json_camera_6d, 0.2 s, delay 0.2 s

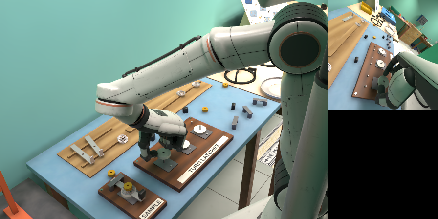R -3 131 1001, 5 82 57, 83 -35 44, 20, tips 24 38 155, 24 94 157, 9 64 89, -14 61 80, -31 59 72. Base. Camera 736, -4 -82 -57
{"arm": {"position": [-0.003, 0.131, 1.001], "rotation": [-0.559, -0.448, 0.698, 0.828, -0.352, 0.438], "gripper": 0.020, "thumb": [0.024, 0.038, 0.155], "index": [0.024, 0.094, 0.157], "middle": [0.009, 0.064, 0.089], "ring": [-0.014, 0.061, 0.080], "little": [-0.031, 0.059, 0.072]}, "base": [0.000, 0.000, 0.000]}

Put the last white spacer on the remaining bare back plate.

{"arm": {"position": [-0.004, 0.134, 1.004], "rotation": [-0.559, -0.446, 0.699, 0.828, -0.350, 0.439], "gripper": 0.005, "thumb": [0.024, 0.042, 0.154], "index": [0.024, 0.090, 0.155], "middle": [0.009, 0.063, 0.091], "ring": [-0.015, 0.060, 0.081], "little": [-0.030, 0.058, 0.074]}, "base": [0.000, 0.000, 0.000]}
